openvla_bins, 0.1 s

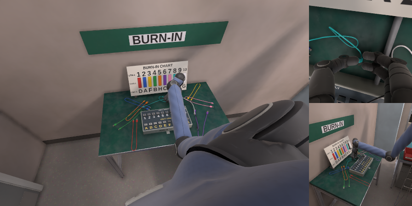R 142 -11 1215, -16 65 75, 96 -9 28, 8, tips 0 -16 158, 15 15 160, -15 14 160. Base. Head -35 50. Camera 952, 0 -64 -77

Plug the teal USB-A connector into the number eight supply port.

128 129 129 128 128 128 8 128 131 128 128 126 128 128 126 128 128 128 128 128 128
